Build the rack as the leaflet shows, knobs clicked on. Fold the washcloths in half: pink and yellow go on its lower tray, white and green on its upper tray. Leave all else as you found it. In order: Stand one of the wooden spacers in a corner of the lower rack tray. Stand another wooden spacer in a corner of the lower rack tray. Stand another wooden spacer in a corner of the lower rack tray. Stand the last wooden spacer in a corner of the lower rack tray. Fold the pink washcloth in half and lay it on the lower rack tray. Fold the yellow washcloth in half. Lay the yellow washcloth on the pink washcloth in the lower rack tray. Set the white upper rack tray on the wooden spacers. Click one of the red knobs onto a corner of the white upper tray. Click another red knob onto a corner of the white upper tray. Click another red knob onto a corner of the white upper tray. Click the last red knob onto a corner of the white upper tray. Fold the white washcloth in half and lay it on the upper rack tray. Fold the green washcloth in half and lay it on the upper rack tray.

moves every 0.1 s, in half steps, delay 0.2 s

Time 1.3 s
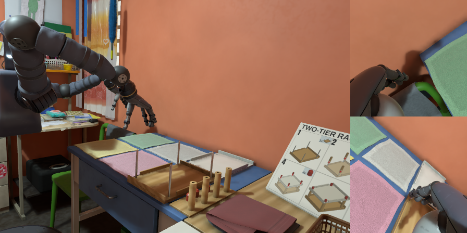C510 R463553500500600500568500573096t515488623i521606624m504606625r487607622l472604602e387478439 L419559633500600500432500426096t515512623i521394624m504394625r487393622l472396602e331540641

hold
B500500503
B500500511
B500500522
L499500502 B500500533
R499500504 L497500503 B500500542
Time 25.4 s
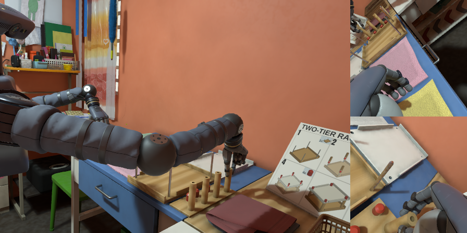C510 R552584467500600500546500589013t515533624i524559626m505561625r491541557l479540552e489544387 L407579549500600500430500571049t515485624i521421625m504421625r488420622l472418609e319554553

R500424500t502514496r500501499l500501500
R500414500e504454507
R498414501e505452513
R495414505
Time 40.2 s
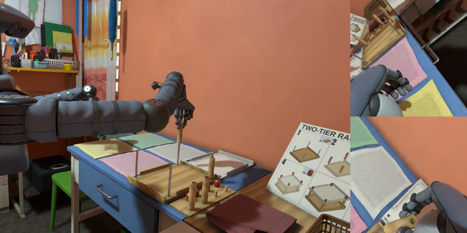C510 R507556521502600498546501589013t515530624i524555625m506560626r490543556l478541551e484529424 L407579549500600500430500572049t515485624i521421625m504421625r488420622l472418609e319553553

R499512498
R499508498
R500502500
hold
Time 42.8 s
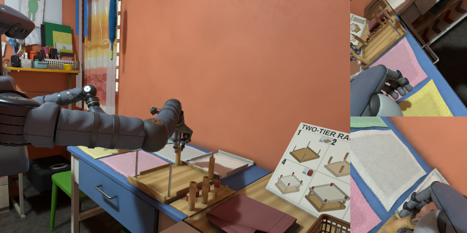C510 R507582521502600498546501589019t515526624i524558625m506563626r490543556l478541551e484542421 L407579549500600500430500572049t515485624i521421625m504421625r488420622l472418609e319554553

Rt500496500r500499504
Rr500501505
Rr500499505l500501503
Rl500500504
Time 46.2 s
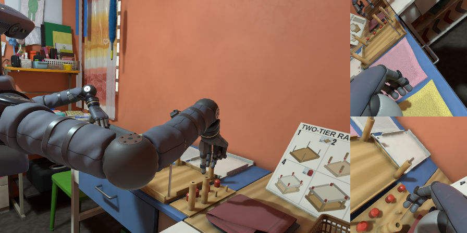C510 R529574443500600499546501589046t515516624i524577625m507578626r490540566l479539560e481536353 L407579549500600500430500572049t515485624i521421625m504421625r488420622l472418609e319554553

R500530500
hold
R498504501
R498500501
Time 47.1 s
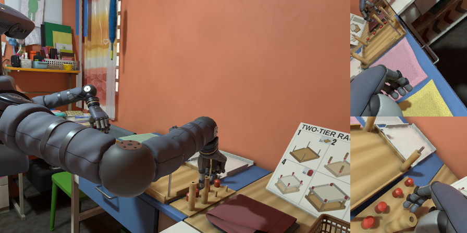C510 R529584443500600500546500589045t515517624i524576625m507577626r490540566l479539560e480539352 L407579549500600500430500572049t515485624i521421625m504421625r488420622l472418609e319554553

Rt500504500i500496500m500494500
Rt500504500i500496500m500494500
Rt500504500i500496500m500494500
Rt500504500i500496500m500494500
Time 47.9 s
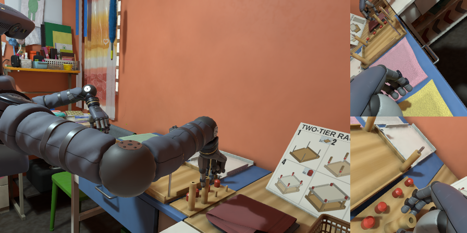C510 R529584443500600500546500589021t515527624i524565625m506561626r490540566l479539560e480539352 L407579549500600500430500572049t515485624i521421625m504421625r488420622l472418609e319554553

Ri500496500m500501500
Ri500495500
Ri499495500
Rt501506499i499499500m500498499
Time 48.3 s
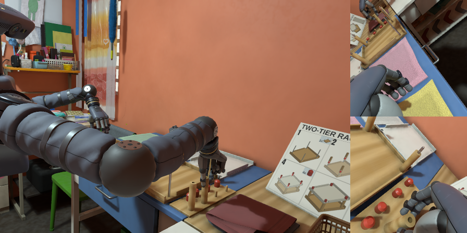C510 R529583443500600500546500589017t515528625i524561625m506559626r490540566l479539560e480539352 L407579549500600500430500572049t515485624i521421625m504421625r488420622l472418609e319554553

Rt502512497i499498499m500495498r500500498l500500498
Rt502516496i499496498m499494497r500500497
Rt501511497m499495498l501500497
Rt500509498r500500497
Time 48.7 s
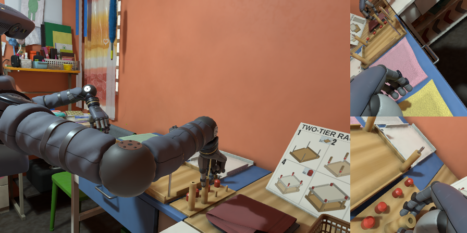C510 R529584443500600500546500589015t515529624i524560626m507559625r490540566l479539559e480539352 L407579549500600500430500572049t515485624i521421625m504421625r488420622l472418609e319554553

Rr500500497l501500497
Rr500500497
hold
R500496500r500500497l500500498
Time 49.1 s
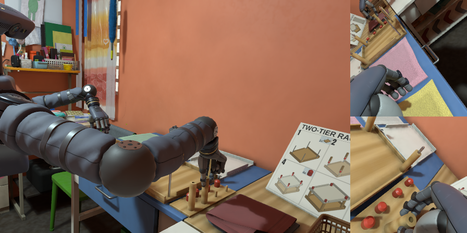C510 R529584443500600500546500589014t515530624i524559625m506559625r490540562l480539556e480539352 L407579549500600500430500572049t515485624i521421625m504421625r488420622l472418609e319554553

R500486500
R500470500
R500442500r499501498l500501498
R500416500
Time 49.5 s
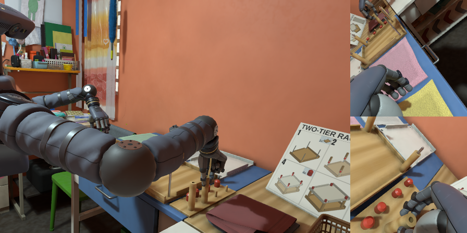C510 R529583443500600500546500589014t515530624i524559625m506559625r491540559l479539554e480539352 L407579549500600500430500572049t515485624i521421625m504421625r488420622l472418609e319554553

R500406500
R496406501r500502499l500501499
R486410508
R473416515
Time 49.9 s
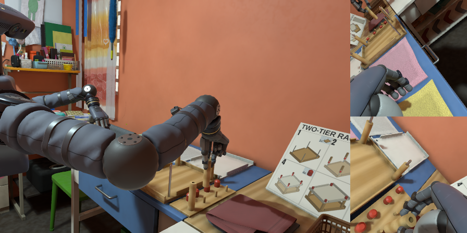C510 R529566443500600500546500589014t515530624i524559625m506559625r490540557l479540552e481536354 L407579549500600500430500572049t515485624i521421625m504421625r488420622l472418609e319554553

R451436527
R432460541
R423482545t499510497r500501499l500501500
R419494546t499511497i499494498m500494498e509492520
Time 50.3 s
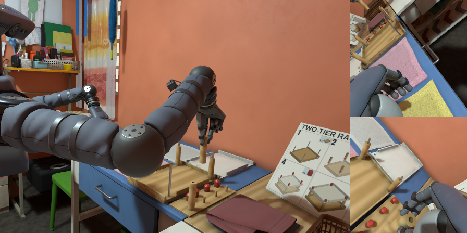C510 R523548447500600500546500589014t515530624i524559625m506559625r490542556l478541551e483532358 L407579549500600500430500572049t515485624i521421625m504421625r488420622l472418609e319554553

R419498546t500513496m500493497e506490523
R420500548
R420502548
R418500548
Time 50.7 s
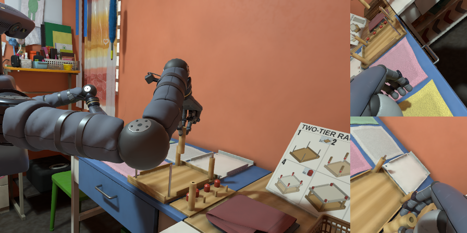C510 R505546457501600500547500588013t514531624i524559625m506559625r490543556l478542551e485531363 L407579549500600500430500572049t515485624i521421625m504421625r488420622l472418609e319553553

R417500546i498494498
R419500546
R419500546
R421500545e508484564
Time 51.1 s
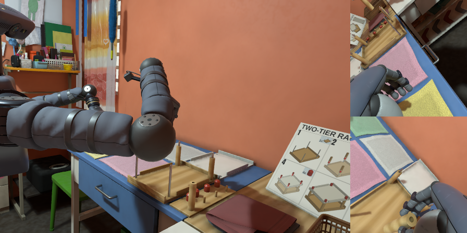C510 R489546466501600500547500588013t514531624i524559625m506559625r490543556l478542551e488530373 L407579549500600500430500572049t515485624i521421625m504421625r488420622l472418609e319554553

R433512538
R450522530
R473526515501498502500t500510497m500494497
R493522504t500508498i500495498m500495498
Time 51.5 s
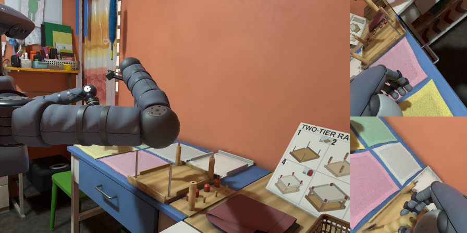C510 R470547477501600500547500588013t514531624i523559625m506559625r490543556l478542551e490528386 L407579549500600500430500572049t515485624i521421625m504421625r488420622l472418609e319554553

R499514498
hold
Ri499496499
hold
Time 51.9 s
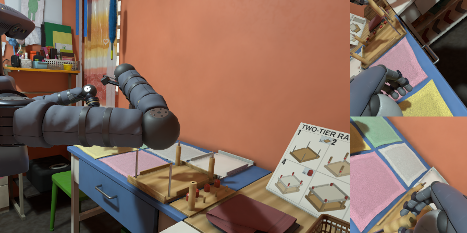C510 R467552479500600500546500589013t514530624i524558625m506559625r490543556l478542551e490530389 L407579549500600500430500572049t515485624i521421625m504421625r488420622l472418609e319554553

R500500500
R502502501498500499500
R503506503495500497500
R503510503
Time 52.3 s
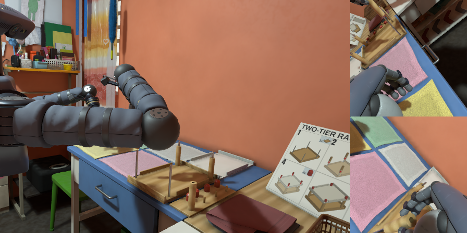C510 R467552479500600500546500589014t514530624i524559625m506559625r490543556l478542551e490530389 L407579549500600500430500572049t515485624i521421625m504421625r488420622l472418609e319554553

R501510502
R499510498
R499510498
R500510500
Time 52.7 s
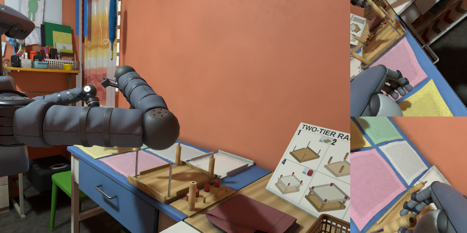C510 R467554480501600498546501589014t514530624i524559625m506559625r490543556l478542551e490530390 L407579549500600500430500572049t515485624i521421625m504421625r488420622l472418609e319554553

R500510500
R500512500
R500512500
R500510500
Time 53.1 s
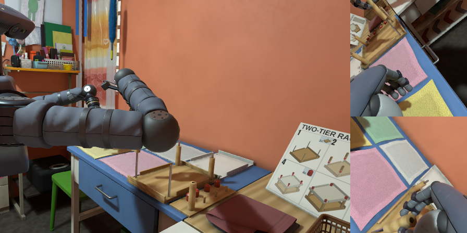C510 R467556480501600498546501589014t514530624i524559625m506559625r490543556l478542551e490531389 L407579549500600500430500572049t515485624i521421625m504421625r488420622l472418609e319554553

R500510500
hold
hold
hold
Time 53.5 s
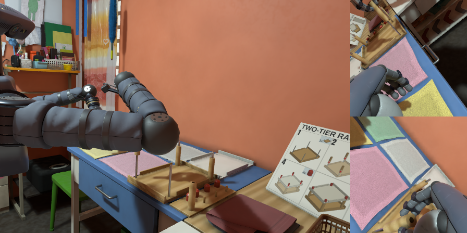C510 R467559480501600498546501589014t514530624i524559625m506559625r490543556l478542551e490533389 L407579549500600500430500572049t515485624i521421625m504421625r488420622l472418609e319554553

R500514500
R500530500
R499546498
R500556500
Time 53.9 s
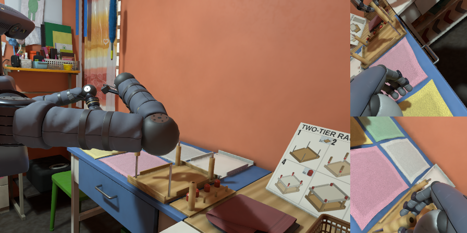C510 R467560480501600498546501589014t514530624i524559625m506559625r490543556l478542551e490533389 L407579549500600500430500572049t515485624i521421625m504421625r488420622l472418609e319554553

R500564500e498524486
R500562500
R499552498t501509498
R499542498
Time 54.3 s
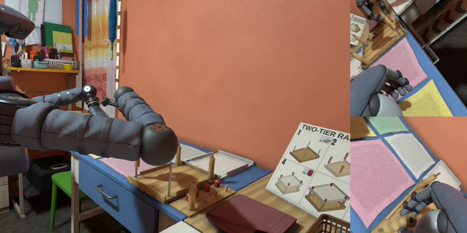C510 R467572480501600498546501589014t514530624i524559625m506559625r490543556l478542551e490539387 L407579549500600500430500572049t515485624i521421625m504421625r488420622l472418609e319554553

R500528500
R500516500
hold
hold
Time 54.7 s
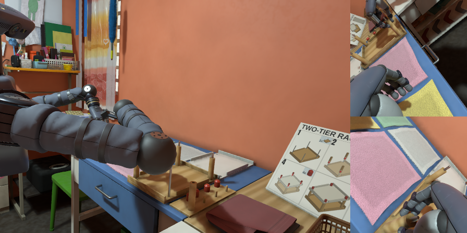C510 R467581480501600498546501589014t514530624i524559625m506559625r490543556l478542551e489543385 L407579549500600500430500572049t515485624i521421625m504421625r488420622l472418609e319554553

hold
Rt501504499i499498499m500497499
Rt500501500i500499500m500499500
Rt500498500i500502500m500502500
Rt500497500i500503500m500503500
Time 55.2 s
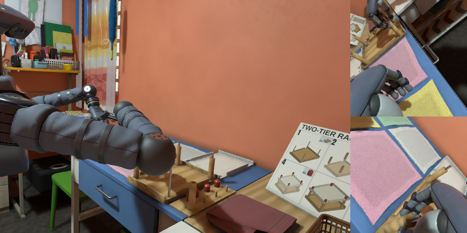C510 R467582480501600498546501589014t514530624i524559625m506559625r490543556l478542551e489544385 L407579549500600500430500572049t515485624i521421625m504421625r488420622l472418609e319554553

Rt500496500i500504500m500504500
Rt500493500i500509500m500510500r500499502l500499501
Rt500488500i500515500m500516500r500498506l501498505
Rt501491500i500513500r500499504l500499503
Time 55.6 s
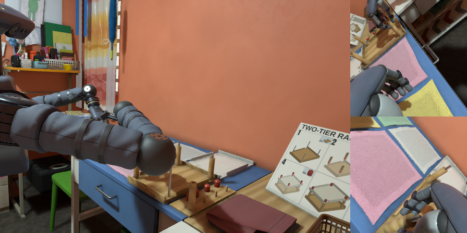C510 R467582480501600498546501589019t514527624i524561625m506561626r490543556l478542551e489543385 L407579549500600500430500572049t515485624i521421625m504421625r488420622l472418609e319554553

Rr500497504l501498506
Rr500499505
hold
Rr500501503l500500502
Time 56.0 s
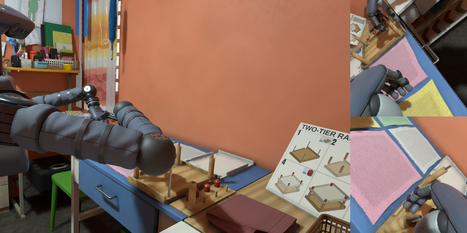C510 R467582480501600498546501589046t515516624i524577625m506577626r490541561l478540555e489544385 L407579549500600500430500572049t515485624i521421625m504421625r488420622l472418609e319554553

Rr500500502
hold
hold
R500486500
R500470500
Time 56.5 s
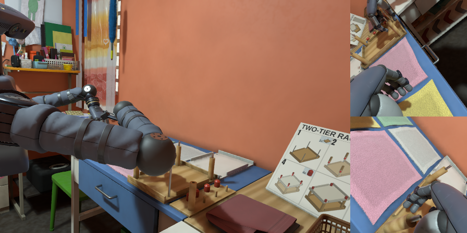C510 R467582480501600498546501589047t515516624i524577625m506578626r490540566l479539559e489544385 L407579549500600500430500572049t515485624i521421625m504421625r488420622l472418609e319554553

R500442500
R501420498
R516422483
R535438466
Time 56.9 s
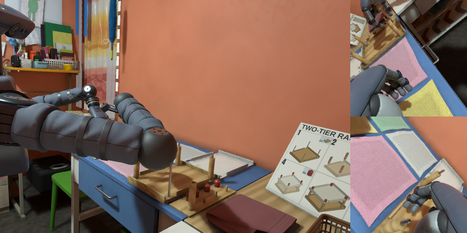C510 R467573480501600498546501589047t515516624i524577625m506578626r490540566l479539559e490541386 L407579549500600500430500572049t515485624i521421625m504421625r488420622l472418609e319554553

R553464449
R563486440e486490417
R566498435e480494408
R566500435502500499500
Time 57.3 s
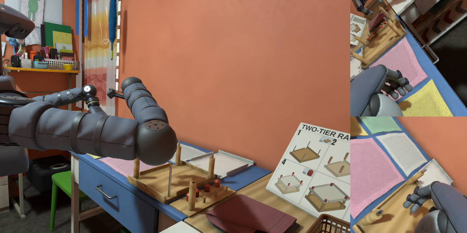C510 R476562471501600498546501589047t515516624i524577625m506578626r490540566l479539559e489535378 L407579549500600500430500572049t515485624i521421625m504421625r488420622l472418609e319554553

R566500435
R568502435501502502500
R568500437
R566500437500500500500
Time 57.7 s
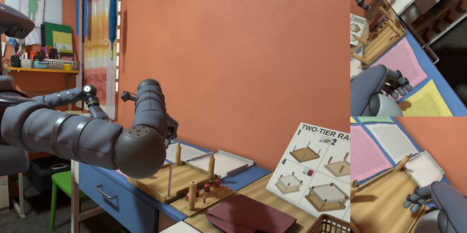C510 R491561457501600499546500589047t515516624i524577625m506578626r490540566l479539559e484534360 L407579549500600500430500572049t515485624i521421625m504421625r488420622l472418609e319553553

R566498437
R566500435
R564508436
R561520441
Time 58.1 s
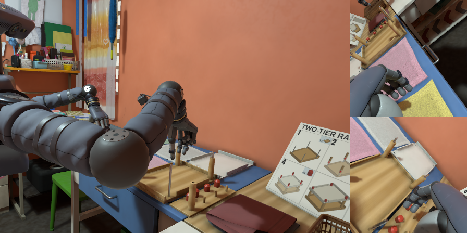C510 R506561443500600500546500589047t515516624i524577625m506578626r490540566l479539559e477533347 L407579549500600500430500572049t515485624i521421625m504421625r488420622l472418609e319553553

R541548460501500502500
R520574482
R507580494
R501568498
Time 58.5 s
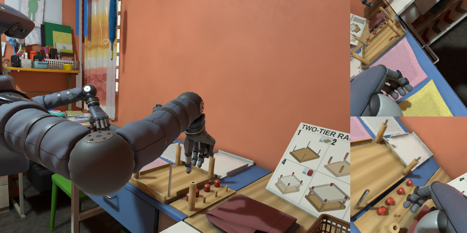C510 R516569432499600500546500589047t515516624i524577625m506578626r490540566l479539559e472533340 L407579549500600500430500572049t515485624i521421625m504421625r488420622l472418609e319553553

R498548501
R500530500
R500514500
hold
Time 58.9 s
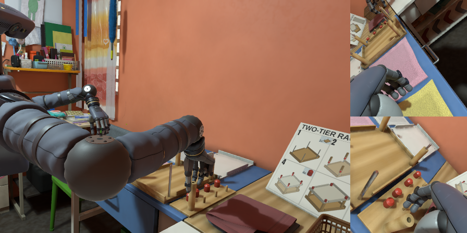C510 R517582432499600500546501589047t515516624i524577625m506578626r490540566l479539559e471534339 L407579549500600500430500572049t515485624i521421625m504421625r488420622l472418609e319553553

hold
Rt500505500i500496500m500495500
Ri500495500
Rt500505500i500495500m500494500
Rt500505500i500495500m501494500
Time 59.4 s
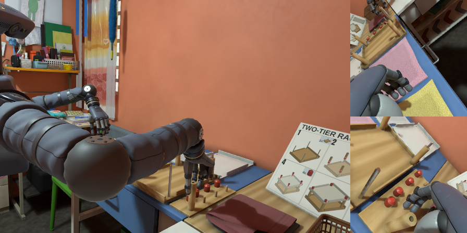C510 R517584432500600500546500589042t515518625i524575625m506575626r490540566l479539559e471534339 L407579549500600500430500572049t515485624i521421625m504421625r488420622l472418609e319553553

Rt500504500i500495500m501494500
Rt500504500i500495500m500494500
Rt500505500i500495500m500494500
Rt500505500i500495500m500494500
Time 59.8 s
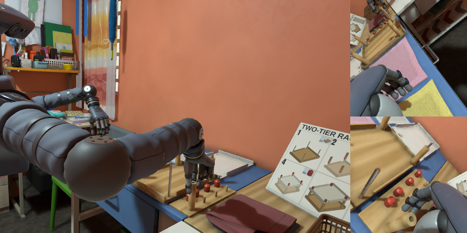C510 R517583432500600500546500589030t515523625i524569625m507568626r490540566l479539559e471534339 L407579549500600500430500572049t515485624i521421625m504421625r488420622l472418609e319553553

Rt500505500i500495500m500494500
Rt500505500i500495500m500494500
Rt499505500i500495500m500494500
Rt499500500i500494500m500499500
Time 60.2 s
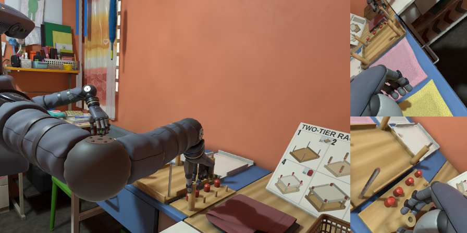C510 R517583432500600500546500589018t516529625i524563625m506561626r490540566l479539559e471534339 L407579549500600500430500572049t515485624i521421625m504421625r488420622l472418609e319553553

Rt500505498i499498499m500497498
Rt501512496i499497498m499495497r500501498l500500498
Rt502516496i499496498m499494497r500500497l501500497
Rt501511497i499496499m500495498
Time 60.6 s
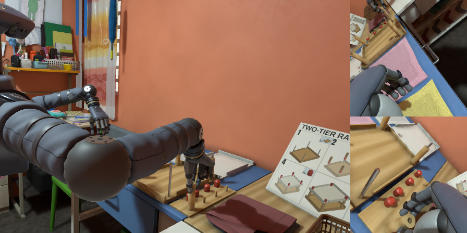C510 R517583432500600500546500589015t515529625i524560626m507558626r490540566l479539559e471534339 L407579549500600500430500572049t515485624i521421625m504421625r488420622l472418609e319553553

Rr500500497l501501497
Ri499494498r500500497
Rl500500498
Rr500500497l500500498
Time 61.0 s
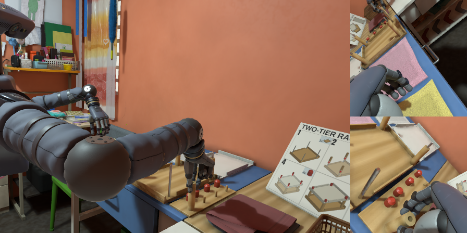C510 R517583432500600500546500589014t516531624i524561626m507559626r491540562l479540556e471534339 L407579549500600500430500572049t515485624i521421625m504421625r488420622l472418609e319553553

hold
R498498501i499496499r500501497l500501498
R498488501
R500472500
